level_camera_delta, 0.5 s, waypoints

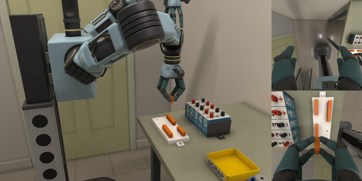R 128 317 798, -1 100 0, -97 -1 -25, 6, tips 19 -10 130, 19 13 130, -19 12 131, -19 -11 130. L 188 73 1188, 0 100 0, 26 0 -96, 112, tips 19 66 131, 19 -66 131, -19 -66 131, -19 66 131. Base. Camera 434, -1 34 94, 100 2 0

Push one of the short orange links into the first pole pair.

R601493525500499499494t500529481i500457464m500458464r500541466 L501500500
